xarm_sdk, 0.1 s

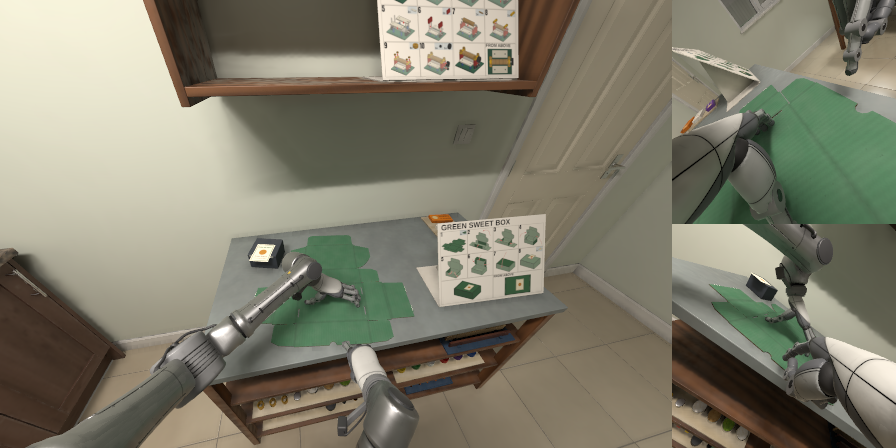R 400 -62 29, 21 4 -98, 96 16 21, 0, tips 27 86 101, 31 119 131, 5 43 71, -11 41 63. L 623 -2 -5, 1 0 -100, 1 100 0, 104, tips 6 40 114, 25 -143 111, 6 -143 112, -12 -143 108. Base. Camera 140 -3 716, 81 -2 -59, -3 -100 0
right.set_servo_cartesian([400.0, -62.3, 29.3, 167.9, -0.3, 99.6])
right.set_gripper_position(0)
right.move_thumb(27.4, 86.0, 101.2)
right.move_index(30.9, 118.5, 130.9)
right.move_middle(5.4, 43.2, 70.5)
right.move_ring(-11.0, 40.5, 62.9)
left.set_servo_cartesian([622.6, -1.8, -5.4, 179.9, 0.7, 179.7])
left.set_gripper_position(850)
left.move_thumb(5.7, 39.5, 114.4)
left.move_index(24.8, -142.6, 111.4)
left.move_middle(6.3, -143.0, 112.2)
left.move_ring(-11.5, -143.4, 108.3)
base.move(0.0, 0.0, 0.0)

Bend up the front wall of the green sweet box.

right.set_servo_cartesian([385.1, -61.6, 25.8, 168.5, -0.5, 103.6])
right.move_thumb(27.8, 85.5, 101.6)
right.move_index(31.0, 118.7, 130.5)
right.move_middle(6.3, 42.9, 69.9)
right.move_ring(-10.9, 40.6, 62.8)
left.set_servo_cartesian([603.8, 3.5, -14.4, 180.1, -0.1, 179.9])
left.move_thumb(5.7, 33.5, 118.5)
left.move_index(24.8, -142.4, 112.0)
left.move_middle(9.2, -137.0, 115.8)
left.move_ring(-11.5, -143.6, 108.0)
base.move(0.2, 0.2, 0.0)
